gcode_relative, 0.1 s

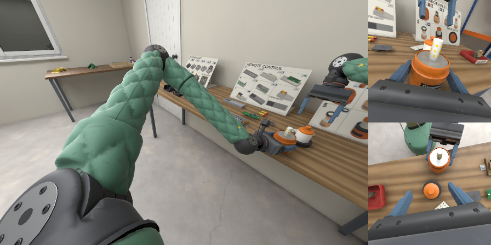R 856 -25 147, -43 4 -90, 9 100 1, 90. L 750 36 42, 84 -52 -17, -53 -85 0, 83. Base. Camera 129 62 425, 62 57 -54, 67 -74 -1

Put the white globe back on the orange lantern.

T1 G91 G1 X0.4 Y-0.9 Z-5.5 A0.0 B0.2 C0.9 S89.6
T2 G91 G1 X0.0 Y0.0 Z0.0 A0.0 B0.0 C0.0 S73.4
